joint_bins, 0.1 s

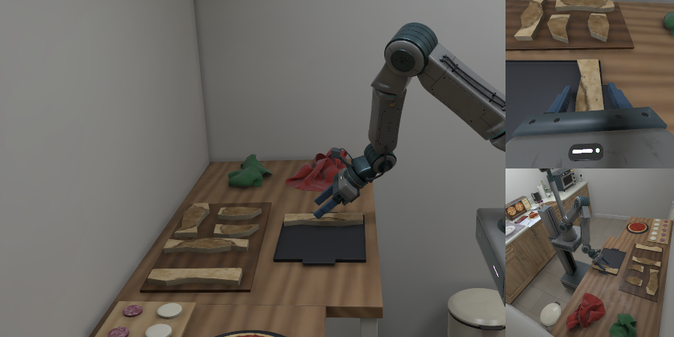R joints 4 43 -32 125 134 47 28, 573 -218 50, 75 -5 -66, 3 -99 11, 69. Torso joints 571. Base. Camera 458 1422 707, 17 -94 -31, -99 -15 -7

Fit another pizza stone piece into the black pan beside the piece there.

124 124 130 123 128 110 140 159 128 128 128 128
